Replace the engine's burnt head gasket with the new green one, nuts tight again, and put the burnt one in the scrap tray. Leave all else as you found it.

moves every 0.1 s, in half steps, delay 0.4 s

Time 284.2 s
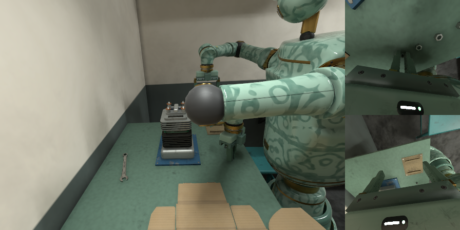C522 R543574490500600500600500495104e599519535 L553615400500600500571500570012e517535343

L490442503500472500500
L481430508500448500500
L469420513500424500500
L458414516500408500500
L450412519498402500500
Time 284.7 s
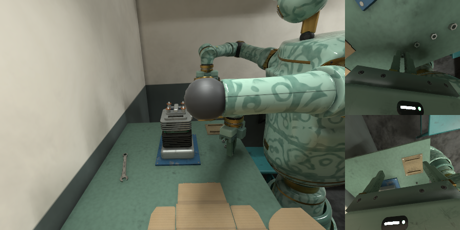C522 R543574490500600500600500495104e599519535 L552605400500600500564500577012e517530340

L443414522498400500500
L441416524500398500500
L439418524500398500500
L439418524498398502500
L439420524498398502500
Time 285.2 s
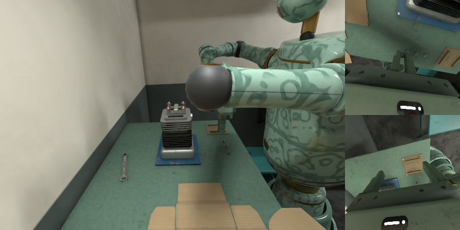C522 R543574490500600500600500495104e599519535 L539582405500600500484500599012e518522336

L435428526500400500500
L431440527500404500500
L429458527500412502500
L435476526500426502500
L458492518500452502500
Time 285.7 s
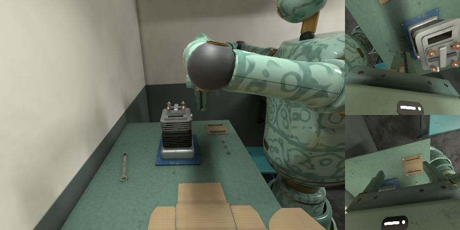C522 R543574490500600500600500495104e599519535 L524562411500600499413501550012e519514339

L479502508500476502500
L492504501
L498502500502498502500
hold
L502500500500500500500
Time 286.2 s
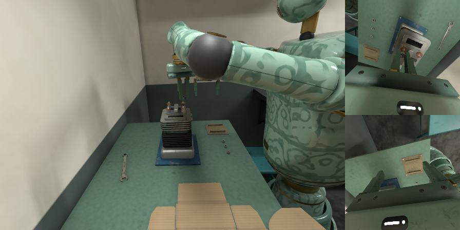C522 R543574490500600500600500495104e599519535 L508554417501600499401501484012e520511347

hold
hold
hold
L502506500
L502514500
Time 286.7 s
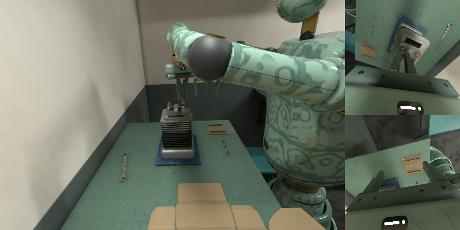C522 R543574490500600500600500495104e599519535 L507555417500600500401500483012e520511347

L500522500
L500526500
L502524500
L502518500
L502512500
L500510500
